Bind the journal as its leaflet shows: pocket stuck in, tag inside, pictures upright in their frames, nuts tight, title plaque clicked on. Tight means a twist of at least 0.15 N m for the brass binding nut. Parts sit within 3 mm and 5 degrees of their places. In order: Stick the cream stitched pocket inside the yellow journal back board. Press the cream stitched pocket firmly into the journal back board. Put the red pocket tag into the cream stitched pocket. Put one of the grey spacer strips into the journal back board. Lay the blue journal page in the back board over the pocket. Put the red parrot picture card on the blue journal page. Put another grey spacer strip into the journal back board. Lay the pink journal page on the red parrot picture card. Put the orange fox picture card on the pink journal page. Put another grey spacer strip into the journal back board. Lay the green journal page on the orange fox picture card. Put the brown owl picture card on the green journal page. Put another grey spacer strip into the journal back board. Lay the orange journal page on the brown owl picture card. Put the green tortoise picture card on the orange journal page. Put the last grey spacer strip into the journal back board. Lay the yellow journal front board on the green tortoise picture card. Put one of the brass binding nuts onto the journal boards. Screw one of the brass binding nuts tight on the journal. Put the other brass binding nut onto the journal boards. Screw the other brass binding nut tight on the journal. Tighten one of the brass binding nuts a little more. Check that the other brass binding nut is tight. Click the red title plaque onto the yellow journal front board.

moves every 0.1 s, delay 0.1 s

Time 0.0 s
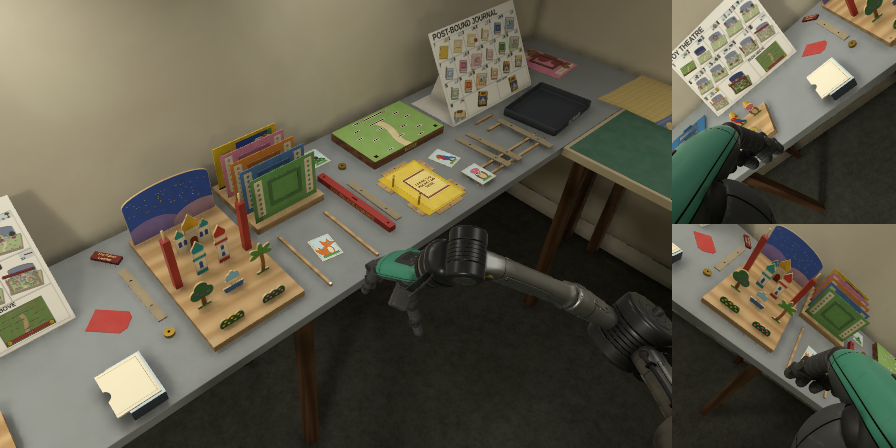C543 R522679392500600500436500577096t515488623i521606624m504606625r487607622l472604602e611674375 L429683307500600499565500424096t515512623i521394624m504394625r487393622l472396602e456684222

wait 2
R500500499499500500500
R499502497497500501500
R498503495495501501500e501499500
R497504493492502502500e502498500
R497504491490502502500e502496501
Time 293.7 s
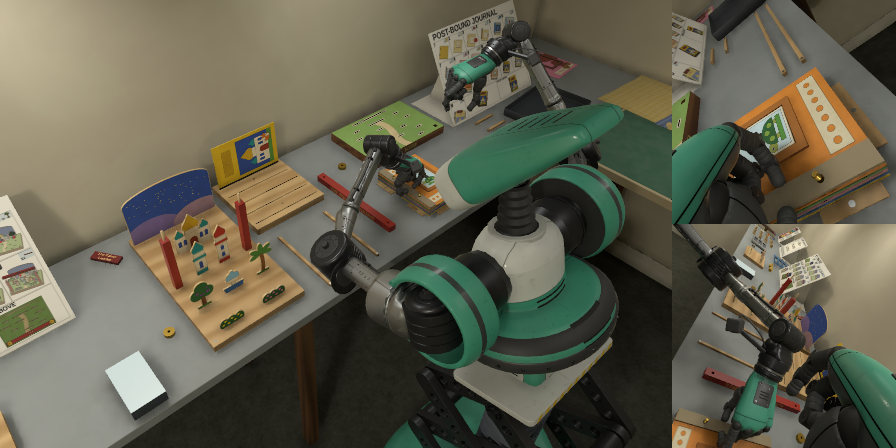C543 R575683552477597489413474457039t515509616i515584617m506543574r490540566l479539560e650702534 L548742541504600497427500431009t517470607i518437608m507455563r490457556l478459551e499713452

L500491499t500503500i500497499
L500485499t500505501i499494500m500501505r500502504l500500503
L500482500t500504500m500502507r500501503l500501503
L500483500i499497500m500501507r500502507l501502506
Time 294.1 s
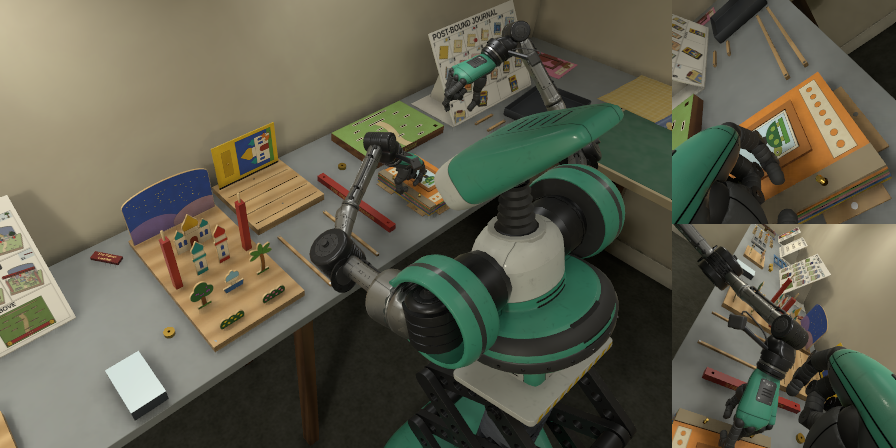C543 R575683552477597489413474457039t515509616i515584617m506543574r490540566l479539560e650702534 L548738541504600497427500431014t517473607i518434608m507456564r490457557l478459551e499712452

L500489500m500500506r500500504l500501504
Lr500500504l500500503
Lm500500503r500500502l500500502
Lr500500502
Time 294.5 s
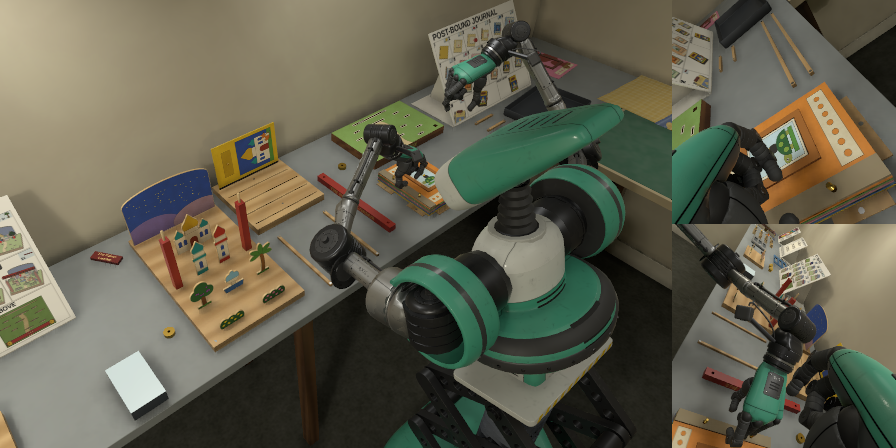C543 R575683552477597489413474457039t515509616i515584617m506543574r490540566l479539560e650702534 L548734541504600497427500431017t517476606i517431608m507457573r490459563l478460557e499710453

hold
Rt500499501i500502501m500500501 Lr500501501l501500501
Rt501495504i501507505m500501512 Lr500501501
Rt503488507i504514508m499513534
Rt501483506i505517505m499544546 Lr500500501
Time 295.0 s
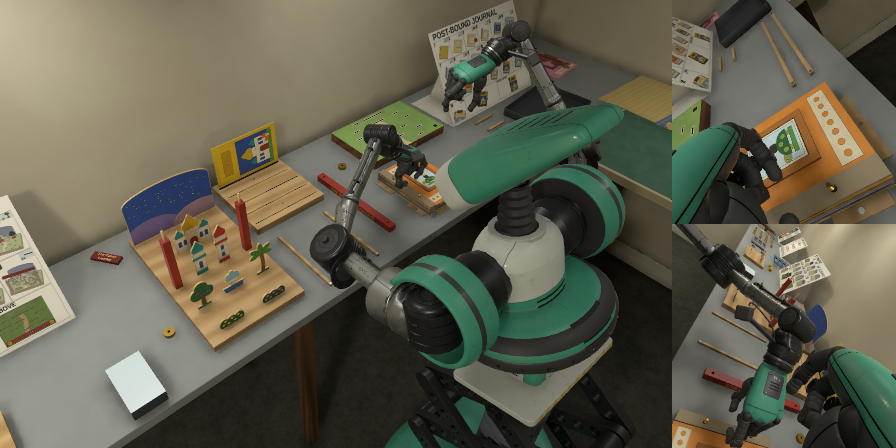C543 R575683552477597489413474457046t516506619i516590621m506543582r490540566l479539560e650702534 L548734541504600497427500431017t517476606i517431608m507457574r490460565l479461559e499710453

Rt497486503i506513501m501557536
Rt500492501i505506500m502546516
Rt499496499i503502500m501524502
Rm500509499
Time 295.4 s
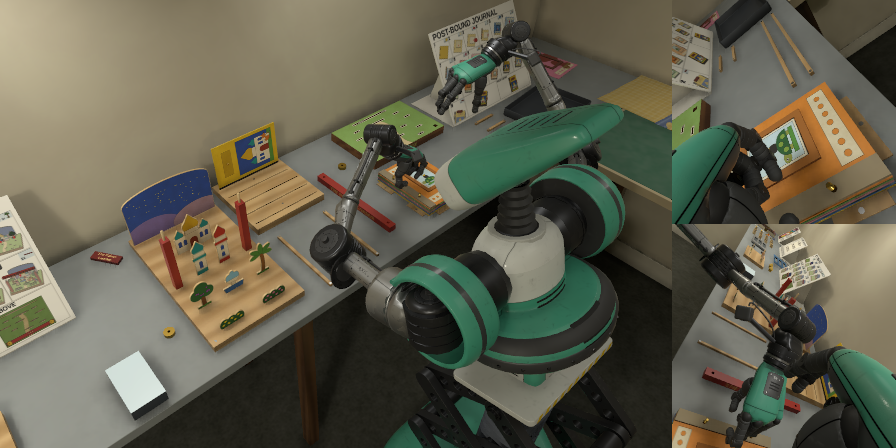C543 R575683552477597489413474457096t516490624i523606624m506600626r490540566l479539560e650702534 L548734541504600497427500431017t517476606i517431608m507457574r490460566l479461559e499710453

hold
hold
hold
R498500500500501500500t500509501i500494501m500496500 L498498498
R494501500500503499500t500515501i500488501m500490500 L495496495501500500500
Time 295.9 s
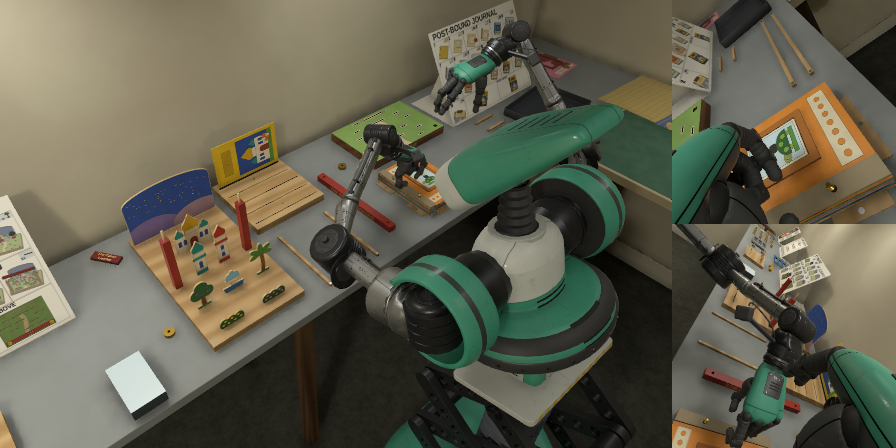C543 R575683552477597489413474457096t515488623i523605624m506606625r490540566l479539560e650702534 L548734541504600497427500431017t517476606i517431608m507457574r490460566l479461559e499710453

R484504500500509498500t500517501i500486500m500487500 L488492488
R472506500500515497500t500514500i500488500m500487500 L480488480502499499500e478501482
R461509501499522496500t500514500i500488500m500488500 L471482471502498498500
R453511501499526495500t500513500i500487500m500488500 L464478465502497498500
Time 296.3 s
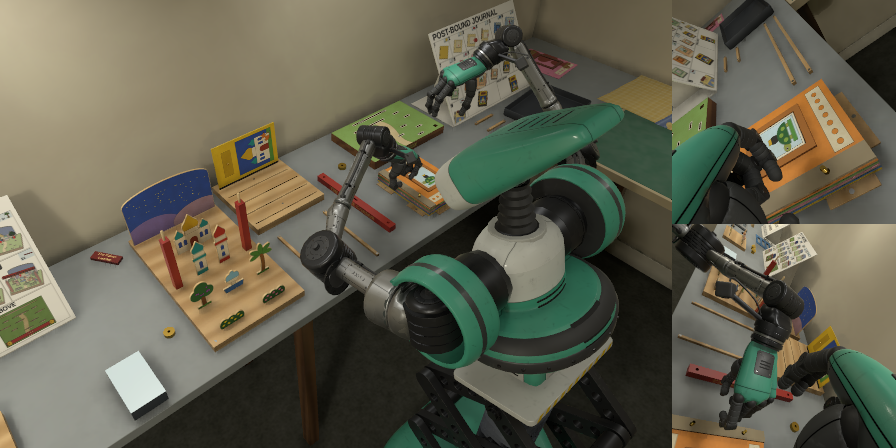C543 R568685552479597492407477471067t515508624i523588625m506591625r490540566l479539560e648702534 L542730535504600499428502431017t517476606i517431608m507457574r490460566l479461559e494710449

R448512502499529495500t500513500i500488500m500488500 L461476461502497498500
R446512502499530494500t500510500i500488500m500488500 L460475460502498498500
R445513502500530494500t500509500i500488500m500488500 L460475460502498498500
R445513502500530495500t500508500i500488500m500488500 L459475460503498498500e476496459
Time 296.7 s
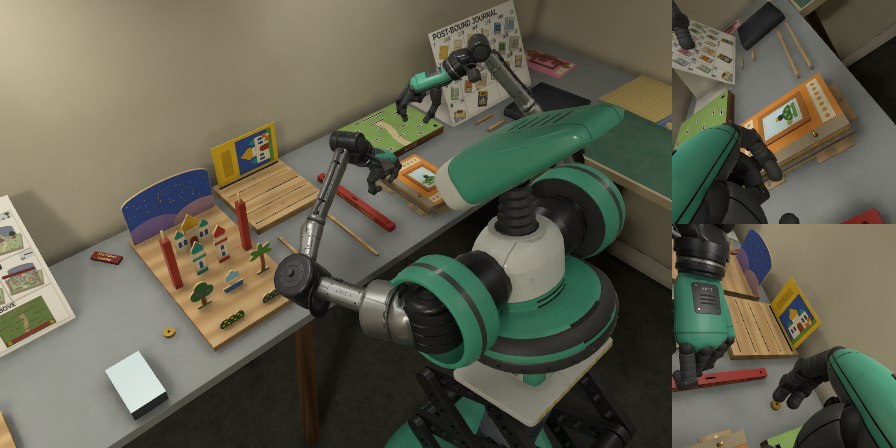C543 R547690554486599496402486510036t515522624i523573625m506575625r490540566l479539560e640702537 L527721520507600503431507428017t517476606i517431608m507457574r490460566l479461559e482712434

R446512502500530495500t500508500i500495500m500488500 L459475460502497498500
R446512502500530495500t500502500i500495500m500495500 L459474460502497498500
R446513503500530494500t500503500m500496500 L460475460502498498500
R448513503500529495500t500501500i500499500m500499500 L460475460502498498500
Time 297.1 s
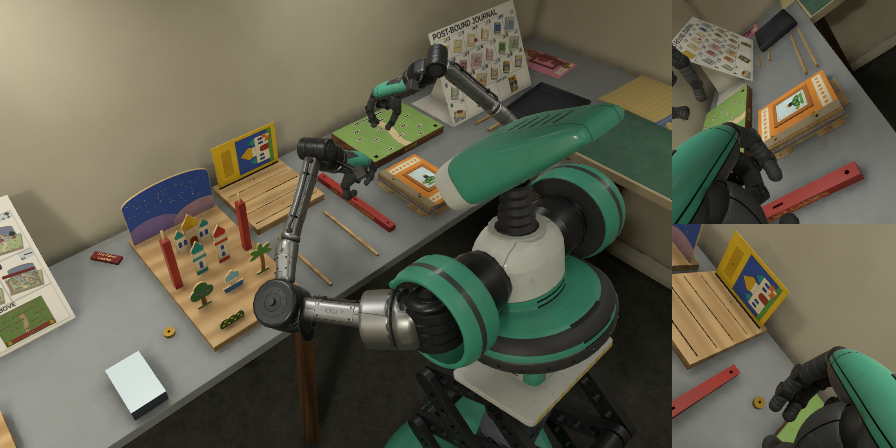C543 R526696555493600499413494549019t515529624i523563625m506564625r490540566l479539560e622699539 L510711504509599508434512426017t517476606i517431608m507457574r490460566l479461559e473710417

R455510502500525495500t501511497i499495498m500494498r500500499l500500498 L459475460502498498500
R465508501500520496500t500502500i500499500m500499500r499500500l500501500 L459475460502498498500
R478505501501513498500t500506498i500496499m500497499r500500499l500500499 L460475459503498498500
R489503501501507499500t499496502i501502501m500502501r500500501l500500501 L460474460503497498500e496489463
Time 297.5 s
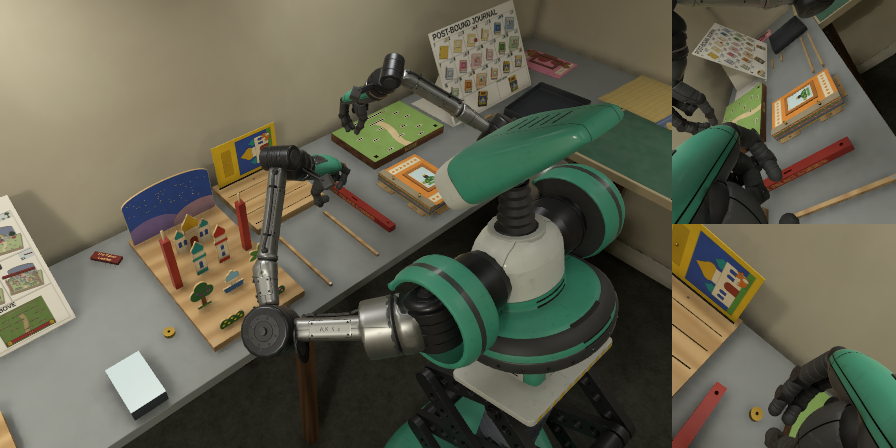C543 R509700556500600499433501574010t515535623i523560625m506560625r490540565l479539559e601694536 L494701488511599512437517424017t517476606i517431608m507457574r490460566l479461559e469708402

R496500501 L460474460502497498500e498488466
R499500500i500502501 L460474460502497497500e499487471
Rt500499500 L460476460502498498500e501489474
L461477462502498498500e501490478
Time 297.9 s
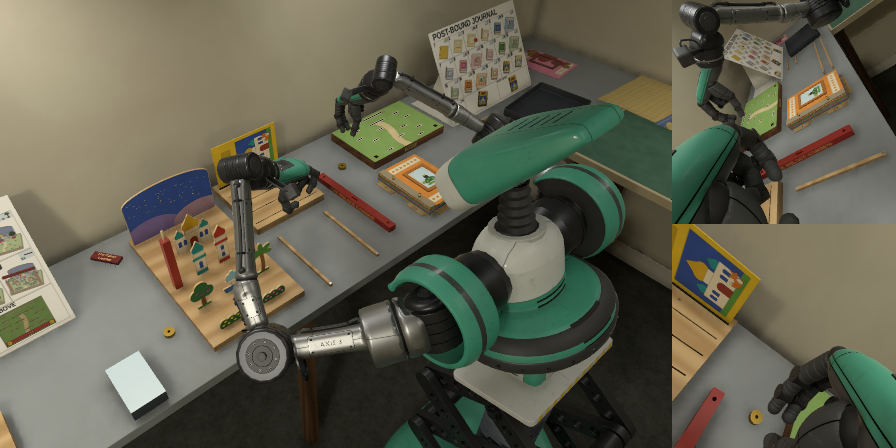C543 R507700556500600500435500576014t515532625i524562626m506561625r490540566l479539560e598693534 L478691472514598517441522422017t517476606i517431608m507457574r490460566l479461559e468704387

L467479468502498498500
L474484474502498499500
L484489484
L492494491500500500500
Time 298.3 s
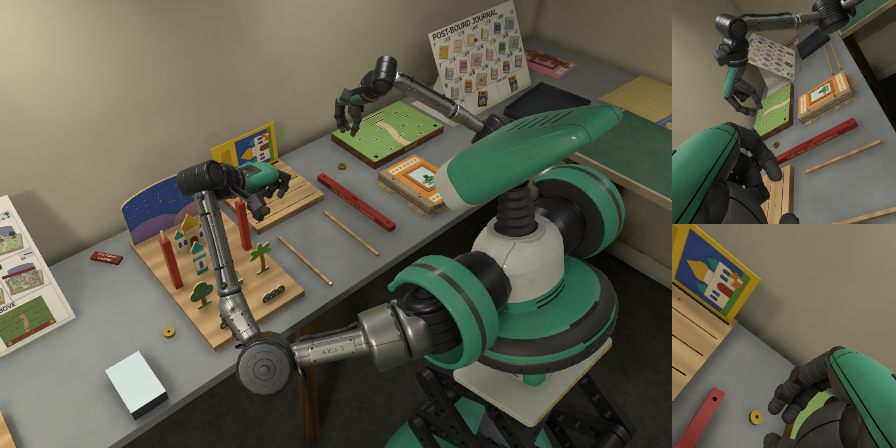C543 R507700556500600500435500576014t515532624i523561626m506561625r490540566l479539560e598693534 L466683460515597521443526422017t517476606i517431608m507457574r490460566l479461559e469700380

L497498497
hold
hold
hold
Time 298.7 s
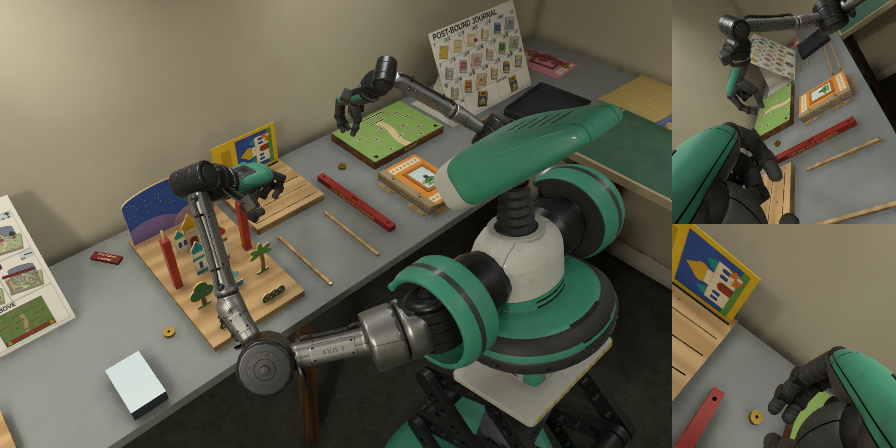C543 R507700556500600500435500576014t515532624i523561626m506561625r490540566l479539560e598693534 L465682458515597521443526422017t517476606i517431608m507457574r490460566l479461559e469700379

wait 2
B502502500
B506510500
B513522500
B520534500
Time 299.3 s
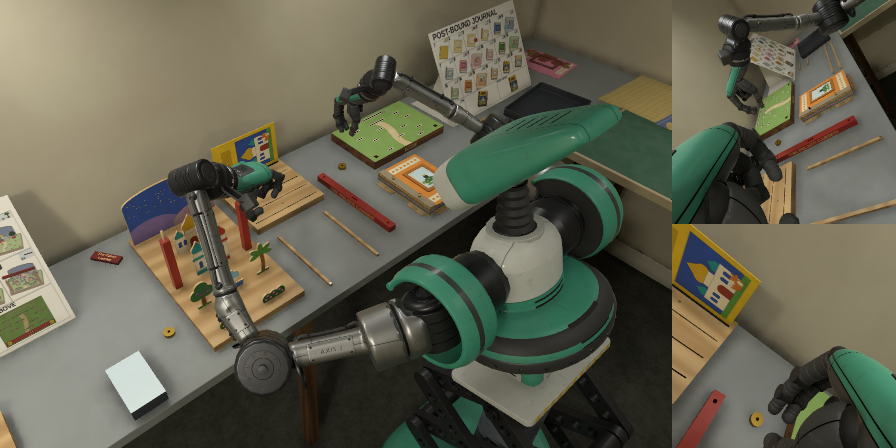C543 R505700556500600500435500576014t515532624i523561626m506561625r490540566l479539560e596693534 L463682458514597520443525422017t517476606i517431608m507457574r490460566l479461559e467700379

B526544501
B530551501
B533555500
B534557500
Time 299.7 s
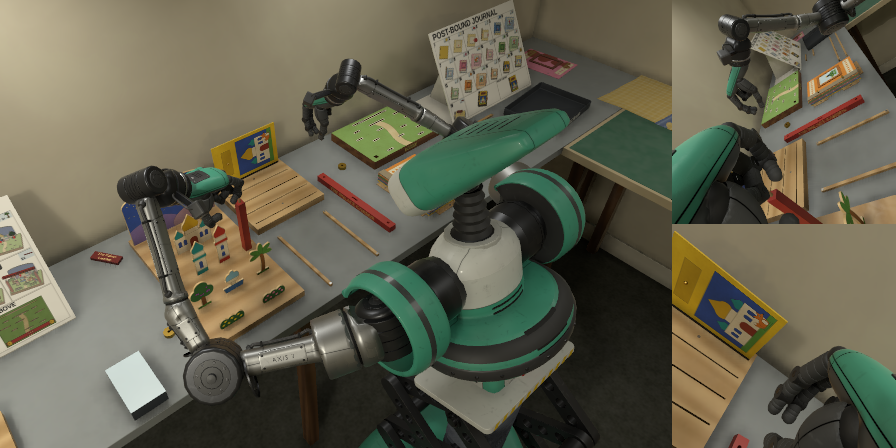C543 R483700552500600500435500576014t515532624i523561626m506561625r490540566l479539560e577693531 L441683454515597521443525422017t517476606i517431608m507457574r490460566l479461559e448700376

B533557501
B531553501
B527546500
B522537500
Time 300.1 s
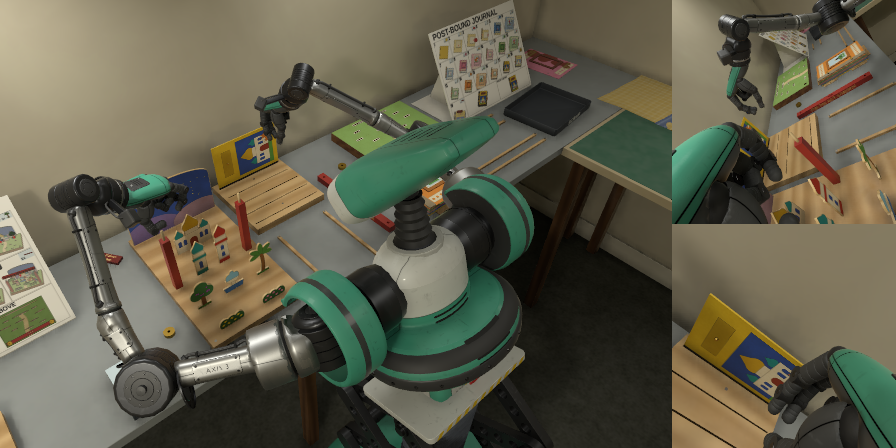C543 R457700547501600500435500576014t515532624i523561626m506561625r490540566l479539560e551693527 L415683450515597521444526422017t517476606i517431608m507457574r490460566l479461559e422700371

B516527500
B509515501
hold
hold
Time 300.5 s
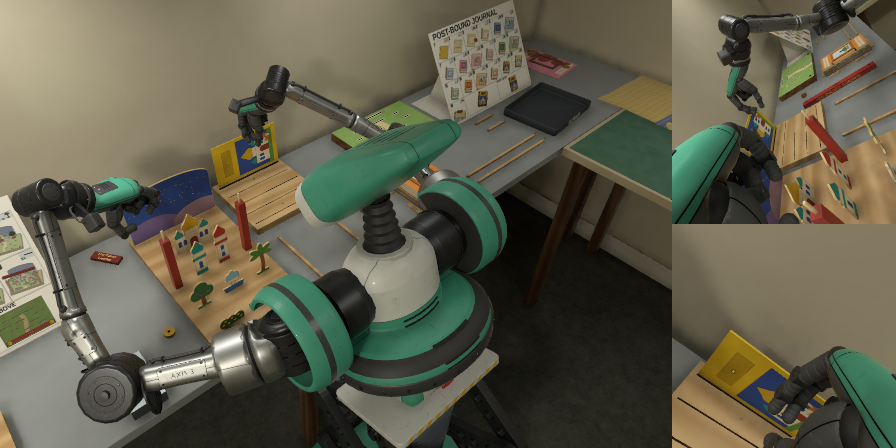C543 R446700546501600500435500576014t515532624i523561626m506561625r490540566l479539560e537693524 L404683448515597521444526422017t517476606i517431608m507457574r490460566l479461559e409700369

hold
hold
hold
hold
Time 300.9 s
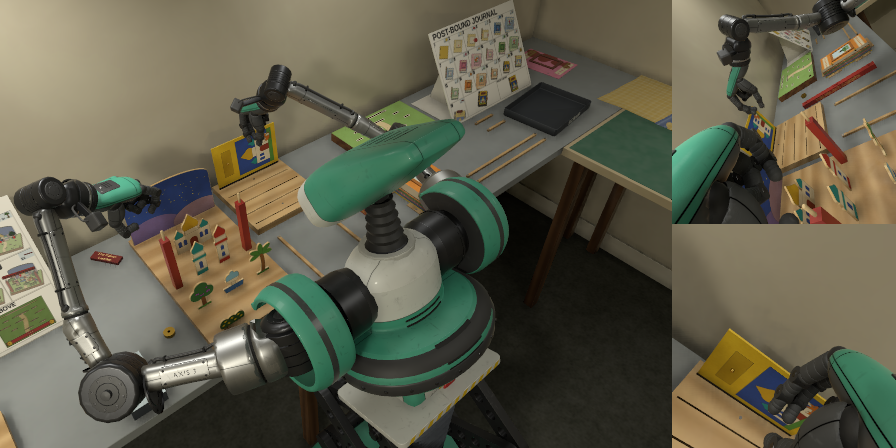C543 R447700546500600500435500576014t515532624i523561626m506561625r490540566l479539560e537693524 L404682448515597521444526421017t517476606i517431608m507457574r490460566l479461559e409700369

hold
hold
R499500501
R497500504
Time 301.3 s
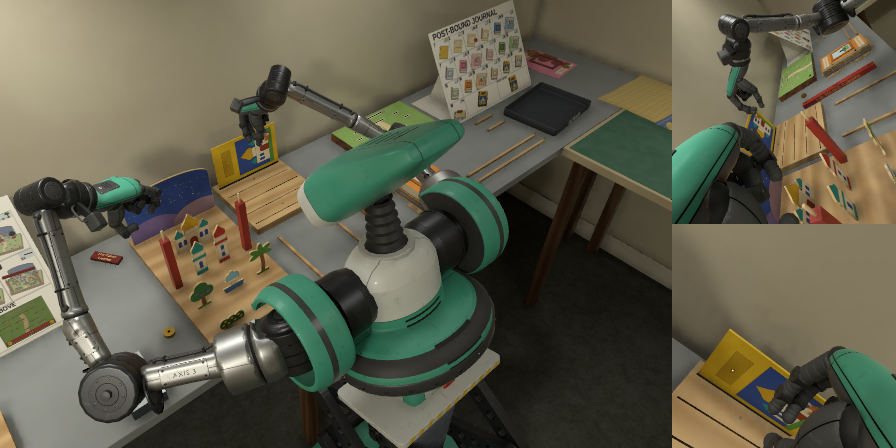C543 R447700546500600500435500576014t515532624i523561626m506561625r490540566l479539560e537693524 L405682448515597521444525421017t517476606i517431608m507457574r490460566l479461559e409700369

R493500510
R488499516
R482499524
R478499528
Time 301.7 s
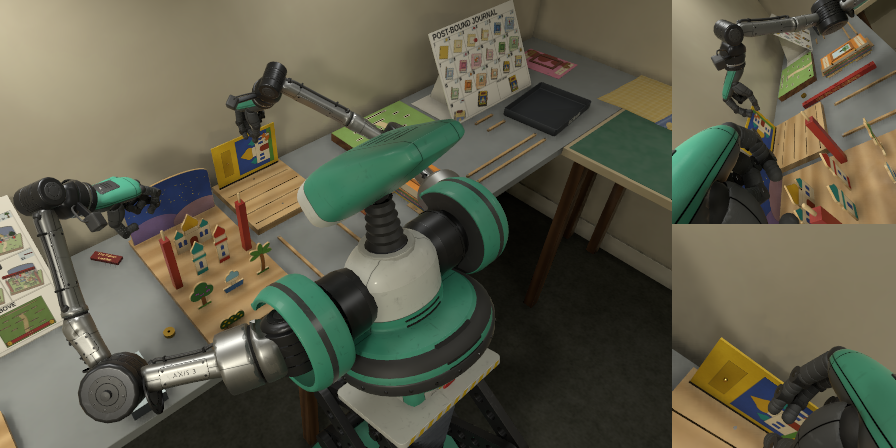C543 R443700550500600500435500576014t515532624i523561626m506561625r490540566l479539560e535692523 L405682448515597521444525421017t517476606i517431608m507457574r490460566l479461559e409700369

R480500526
R484499521501501501500
R490499514
R495499507
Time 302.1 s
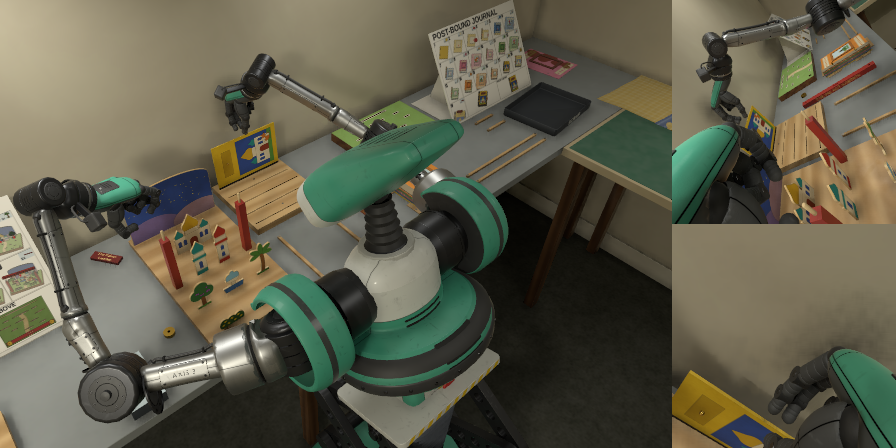C543 R435700560500600500436501576014t515532624i523561626m506562625r490540566l479539560e526687519 L404683448515597521444525421017t517476606i517431608m507457574r490460566l479461559e409700369

R498499503
hold
R500499500
hold
hold
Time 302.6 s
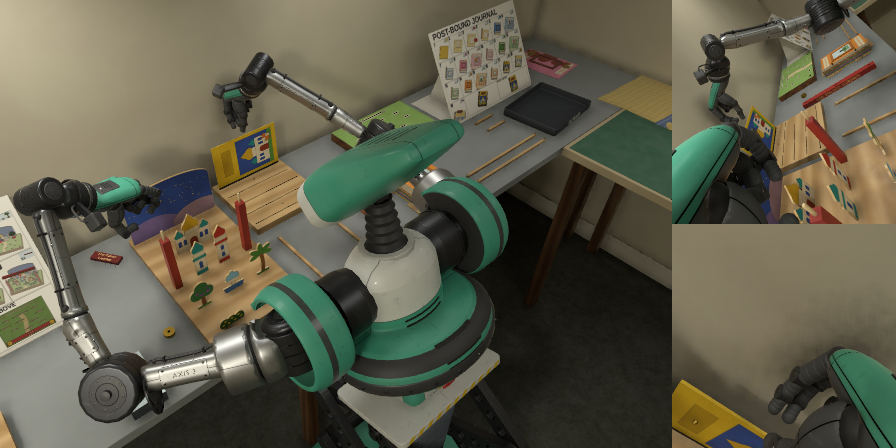C543 R434700562500600500436500577014t515532624i523561626m506562625r490540566l479539560e524686517 L405682448515597521444526421017t517476606i517431608m507457574r490460566l479461559e409700369

R503505501
R506510501
R507516502
R505518501
R503516501
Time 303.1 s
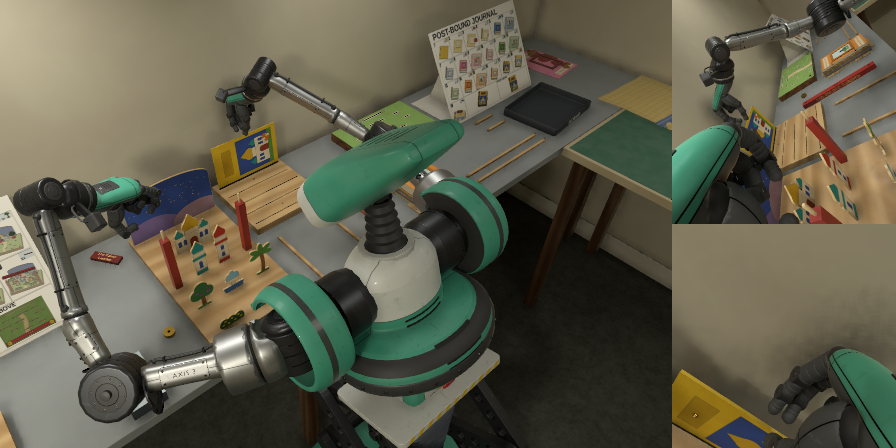C543 R436704562500600501436499577014t515532624i523561626m506562625r490540566l479539560e527689519 L405682448515597521444526421017t517476606i517431608m507457574r490460566l479461559e409700369

R501510500
R500504500
hold
hold
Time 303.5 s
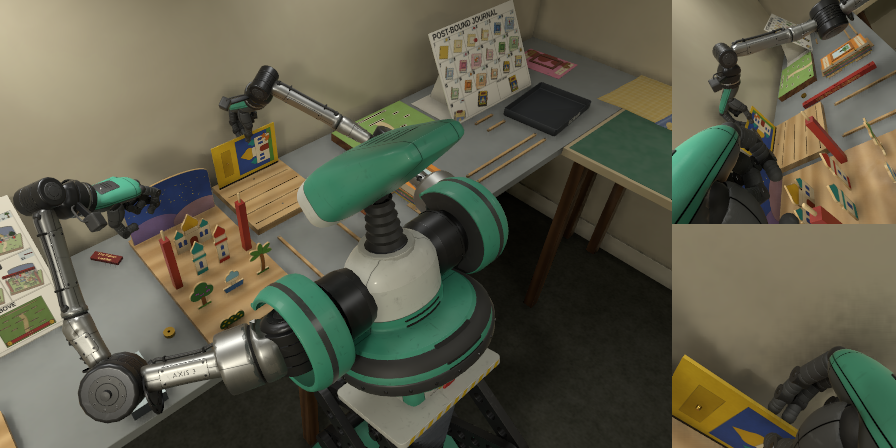C543 R437709562500600500436500577014t515532624i523561626m506562625r490540566l479539560e528692520 L405682448515597521444526421017t517476606i517431608m507457574r490460566l479461559e409700369

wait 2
R501500500t500505500i500494500m500495500
R501501500
Rt500505500i500494500m500495500
Rt500505500i500494500m500495500
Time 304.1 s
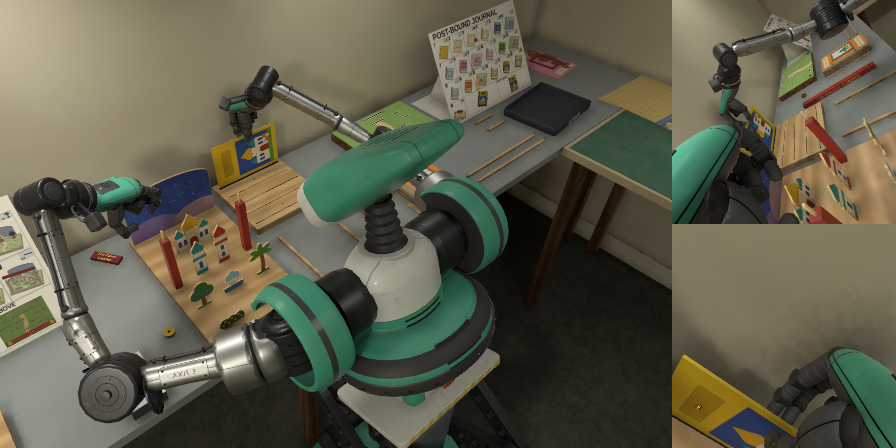C543 R437709562500600500436500577007t515535624i524557626m506558625r490540566l479539560e528692520 L405682448515597521444526421017t517476606i517431608m507457574r490460566l479461559e409700369

Rt500504500i500495500m500495500
Rt500505500m500495500
Rt502514495i498492497m500495497r500500499l500500499
Rt504528487i496486493m499489493r500500497l500500497
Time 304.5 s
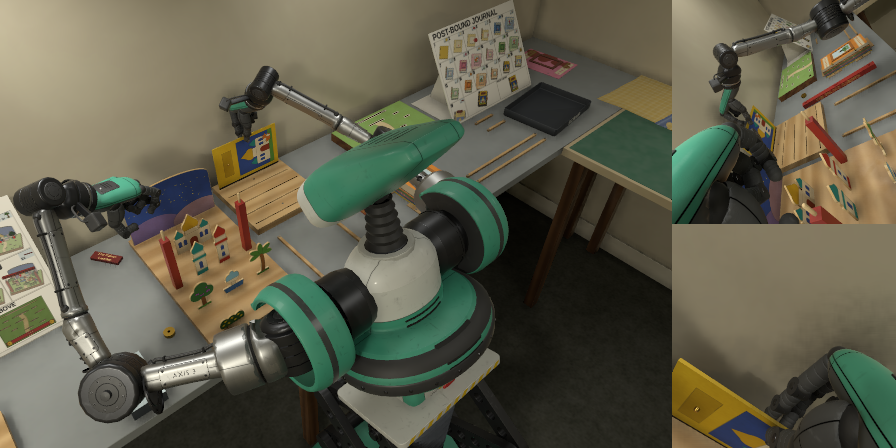C543 R437709562500600500436500577000t515538625i524553626m506553626r490540566l479539560e528692520 L405682448515597521444526421017t517476606i517431608m507457574r490460566l479461559e409700369

Rt506538478i495480490m498484489l501500497
Rt505536479i495480490r500500497
R500499499t505536480i495478490m498483490r500500497l501501498
Rr500500497l501500498
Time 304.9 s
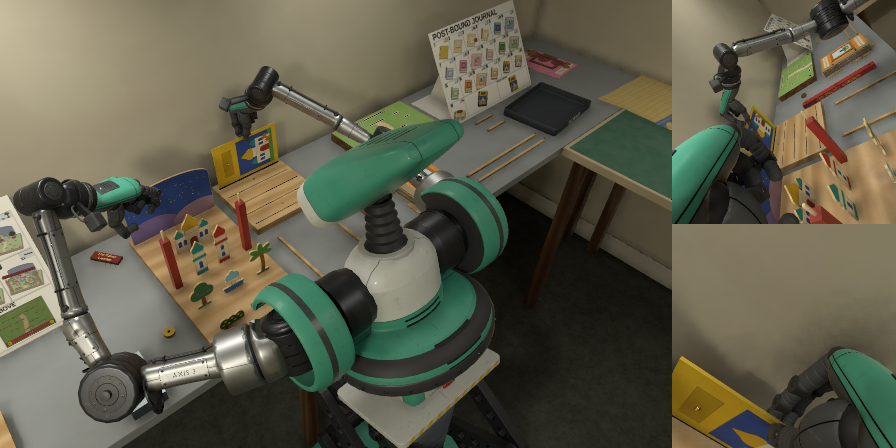C543 R437709562500600500436500577000t515541624i523553626m507553625r490540563l479539557e528692520 L404683448515597521444525421017t517476606i517431608m507457574r490460566l479461559e409700369

Rr500500497l500500498
Rt505536479r500500497l500500498
hold
Rr500501498l500501498
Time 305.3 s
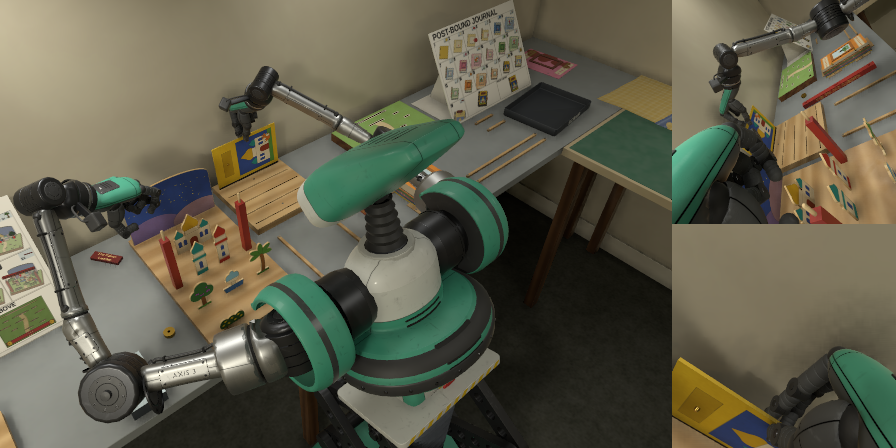C543 R437709562500600500436499577000t515541624i524552626m507552625r491540559l479540554e528692520 L405682448515597521444526421017t517476606i517431608m507457574r490460566l479461559e409700369

R500500499
hold
Rr499501499l500501499
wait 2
R500498500r500501499
R500495500
R500491499
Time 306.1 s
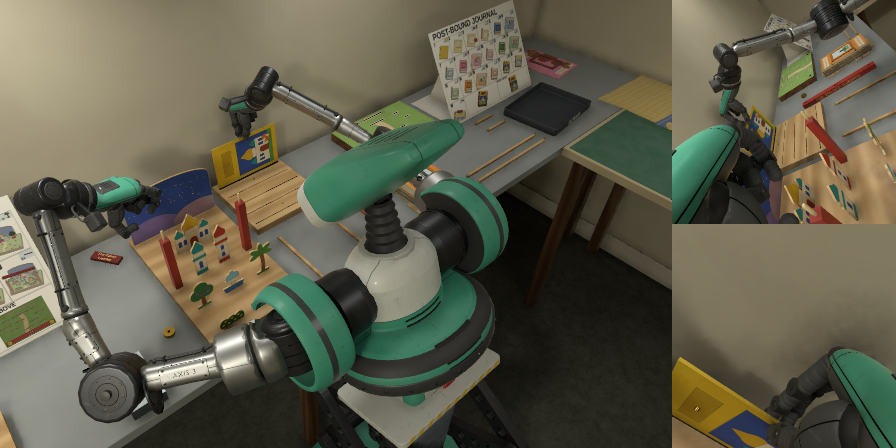C543 R437709562500600500436499577000t515541624i524552626m507552625r490541557l478541552e528692520 L405682448515597521444525421017t517476606i517431608m507457574r490460566l479461559e409700369

R501486499
R501481499
R500478500
R500480500
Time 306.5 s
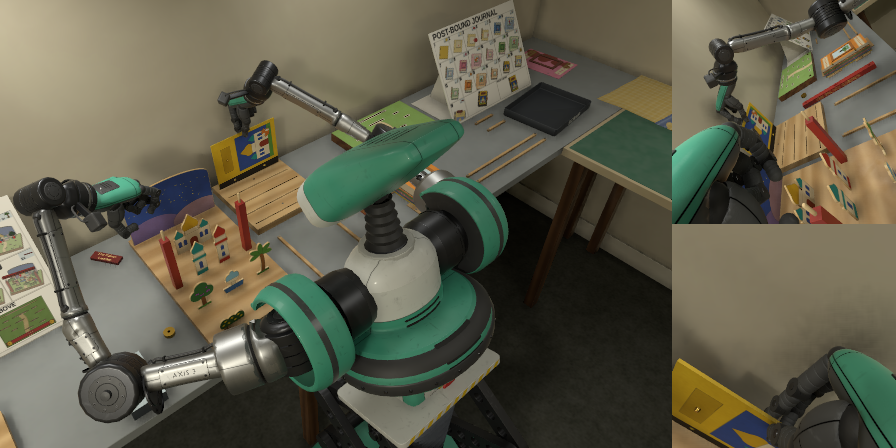C543 R437705562500600500436499577000t515541624i524552626m507552625r490542556l478541551e527690520 L404682448515597521444525421017t517476606i517431608m507457574r490460566l479461559e409700369

R500485499
R501492500
R500497500
hold
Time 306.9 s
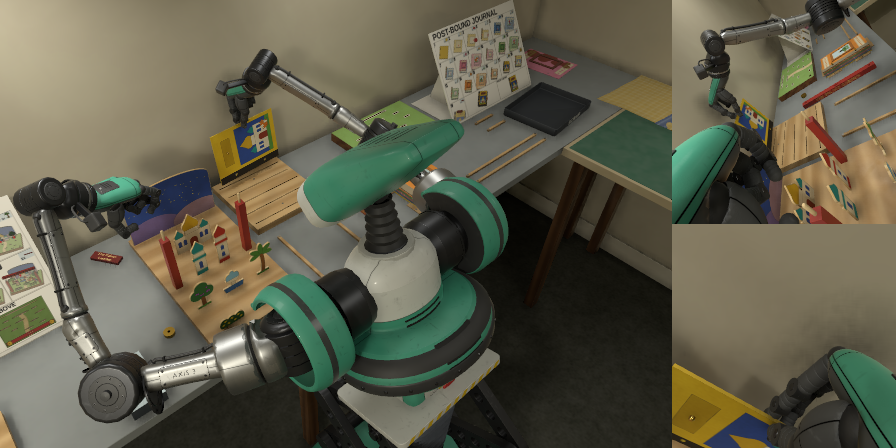C543 R437698562500600500436500577000t515541624i524551626m507553625r490542556l478541551e526686518 L405682448515597521444526421017t517476606i517431608m507457574r490460566l479461559e409700369

hold
hold
R502499498499501500500
R505500496497502500500e504498503
R511500491492506501500
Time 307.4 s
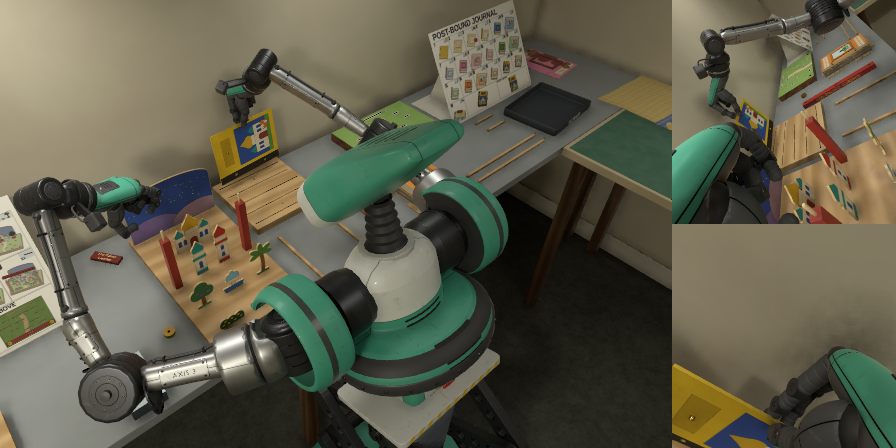C543 R437698562500600499436500577000t515541624i524551626m507553625r490542556l478541551e526686518 L405682448515597521444526421017t517476606i517431608m507457574r490460566l479461559e409700369

R518501486488510501500
R525502479482514501500
R531504475478516501500
R534504473476518502500
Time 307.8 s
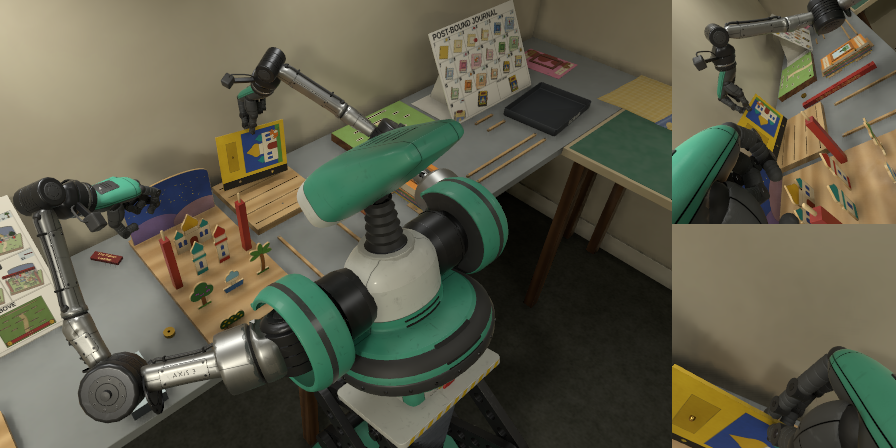C543 R445699554496598481448515584000t515541624i524551626m507553625r490542556l478541551e530688521 L405682448515597521444526421017t517476606i517431608m507457574r490460566l479461559e409700369

R536505474475519502500e525518510
R539505476475519501500e533515511
R541505478475519501500t507536479r500501499e542508513
R542507478475519501500e549505512
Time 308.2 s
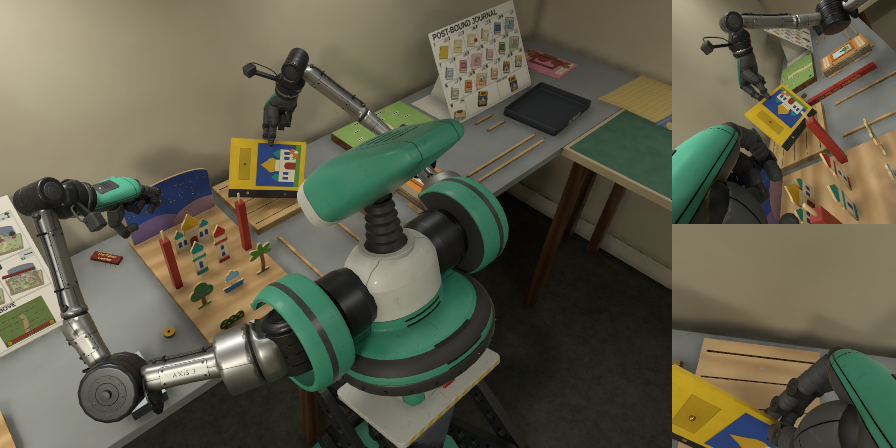C543 R459701543484586452470542586000t515541624i524551626m507553625r490542556l478541551e541695525 L404682448515597521444526422017t517476606i517431608m507457574r490460566l479461559e409700369

R542508479475519501500e554502509
R542508478474518502500e558501505
R542508478474518502500e558507500
R542509479474519502500
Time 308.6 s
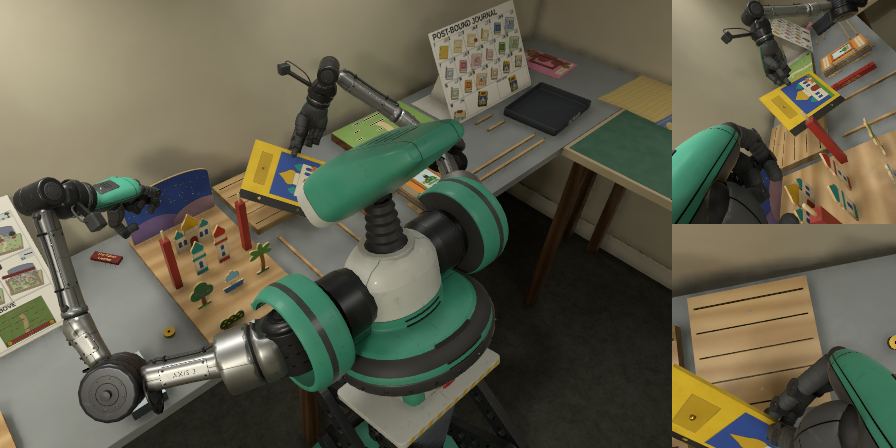C543 R474703533466566433489569572000t515541624i524551626m507553625r490543556l478541551e562697529 L405682448515597521444526422017t517476606i517431608m507457574r490460566l479461559e409700369

R542511480475519501500
R541517482475518502500
R539523485475518502500
R537528489474518502500
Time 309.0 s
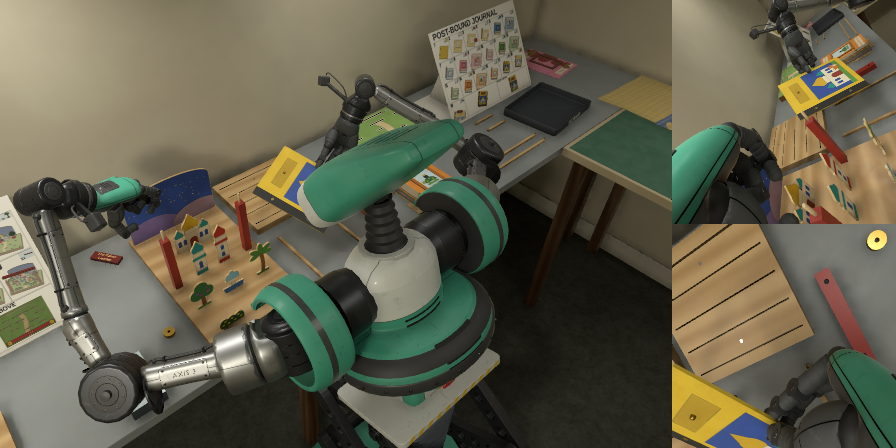C543 R490708525445540426503589546000t515541624i524551626m507553625r490543556l478541551e586702525 L405682448515597521444526421017t517476606i517431608m507457574r490460566l479461559e409700369

R534531492475518502500
R529529494479516502500
R524523495483512501500
R516514497489508501500
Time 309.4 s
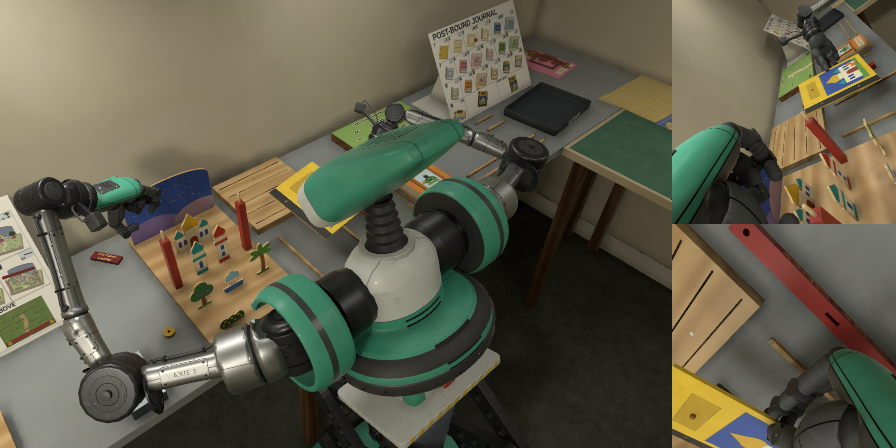C543 R502719522428516433508599515000t515541624i524551626m507553625r490543556l478541551e610697514 L405682448515597521444526421017t517476606i517431608m507457574r490460566l479461559e409700369

R508507499494504500500
R503503500
hold
hold
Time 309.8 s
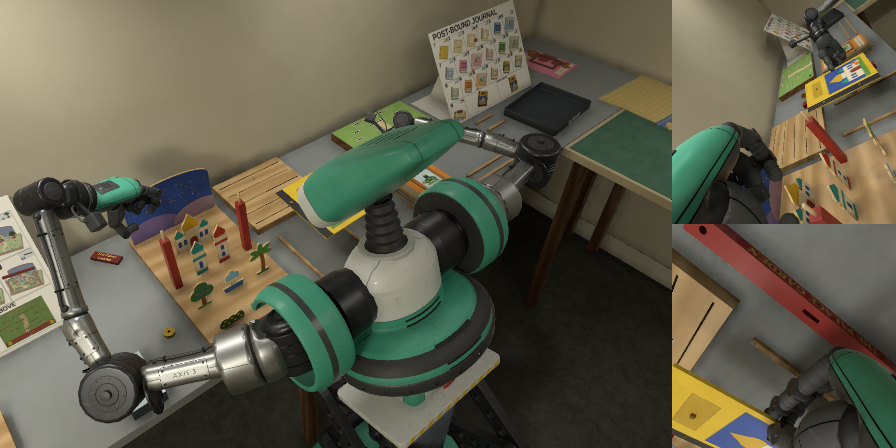C543 R505722522424510436508599507000t515541624i524551626m507553625r490543556l478541551e615691510 L405682448515597521444526421017t517476606i517431608m507457574r490460566l479461559e409700369

hold
B500498500
B499492500
B498483500
B497473500
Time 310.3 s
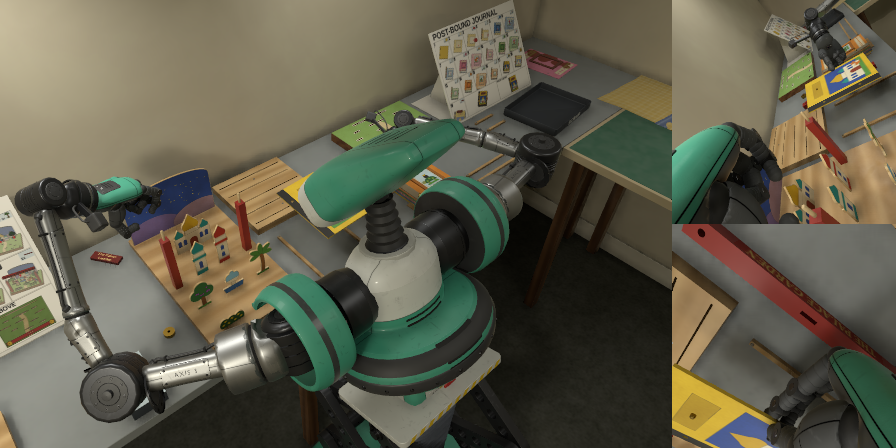C543 R506722522424511436509599507000t515541624i524551626m507553625r490543556l478541551e616691510 L405683448515597521444526422017t517476606i517431608m507457574r490460566l479461559e410700370

B496463500
B495455501
B494449501
B494444500
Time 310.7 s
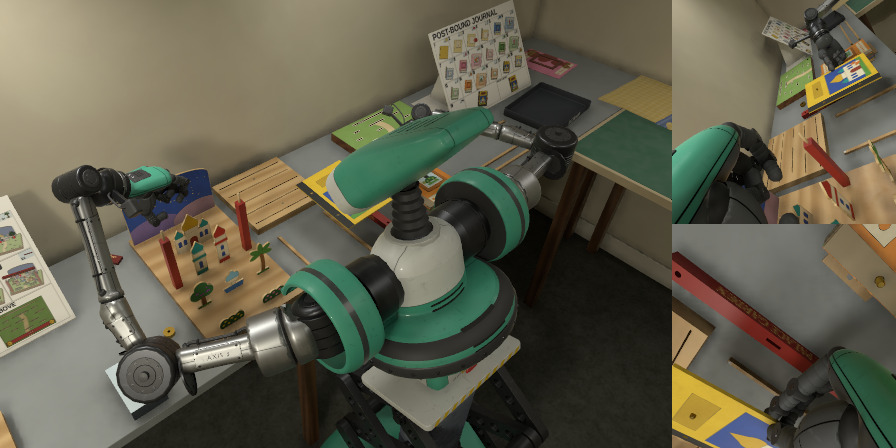C543 R519722531424511436508599507000t515541624i524551626m507553625r490543556l478541551e627691518 L419683457515597521444526421017t517476606i517431608m507457574r490460566l479461559e422700377

B493440500
B493437500
B493436500
B493437500
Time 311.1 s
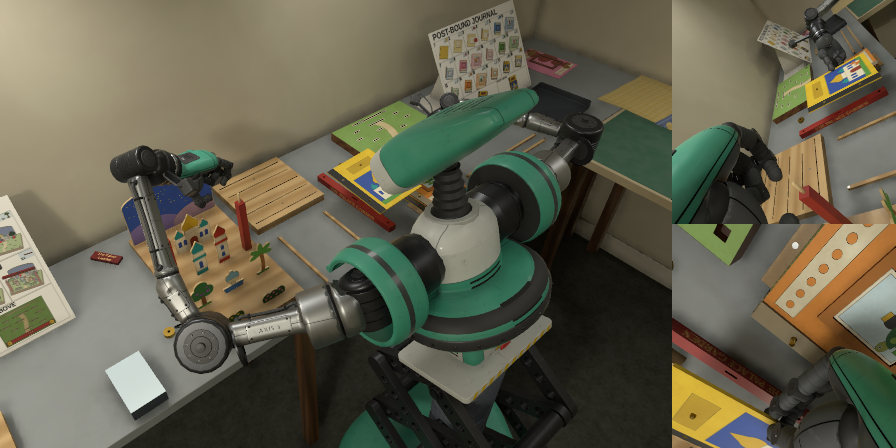C543 R540722545424511436508599507000t515541624i524551626m507553625r490543556l478541551e647691532 L440682471515597521444526421017t517476606i517431608m507457574r490460566l479461559e442700390

B493440501
B494444501
B495450500
B495457500
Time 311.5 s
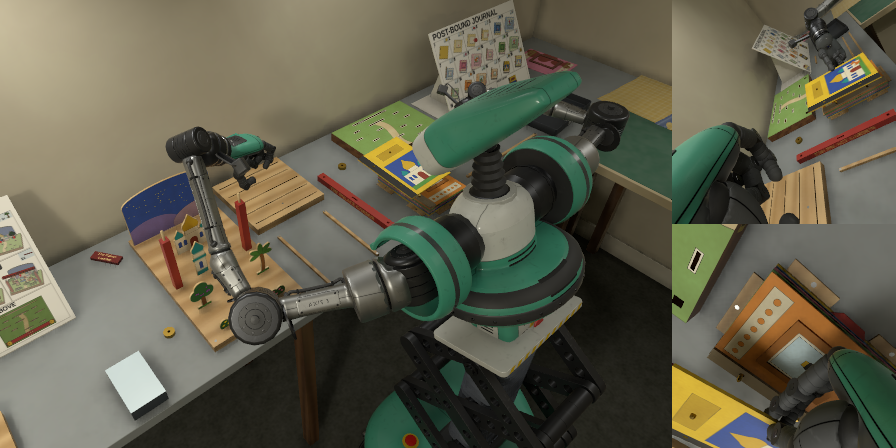C543 R558722557424510435508599507000t515541624i524551626m507553625r490543556l478541551e667691546 L458682483515597521444525421017t517476606i517431608m507457574r490460566l479461559e462700404

B496465500
B497474500
B498484500
hold
